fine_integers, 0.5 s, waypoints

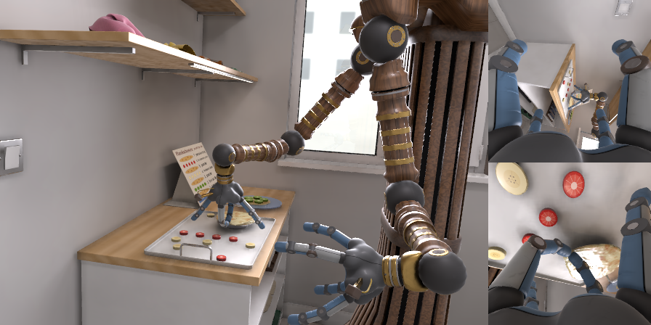R 555 0 44, -2 -25 -97, -6 -97 25, 0, tips 0 -9 165, 134 0 168, 0 11 166, -136 0 165. L 239 562 142, 92 -31 -25, 39 62 67, 195, tips 0 110 179, 110 0 179, 0 -110 179, -110 0 179. Base. Camera 213 1417 512, 20 -97 -16, -98 -21 5
55481,-32,4404,28870,-843,-191,3,0,-911,16512,13395,6,16758,-4,1052,16551,-13635,2,16540,23931,56208,14198,9551,15707,3163,19540,0,10973,17887,10971,3,17885,-38,-10998,17878,-10983,5,17879,0,0,0

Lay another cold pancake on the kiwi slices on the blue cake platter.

55477,-817,4486,27984,-861,-89,1091,0,-1606,16237,14595,6,15758,-4,1484,16270,-14646,2,15737,23919,56149,14224,9552,15681,3175,19540,0,10976,17883,10971,3,17885,0,-10976,17883,-10983,5,17879,11,5,3
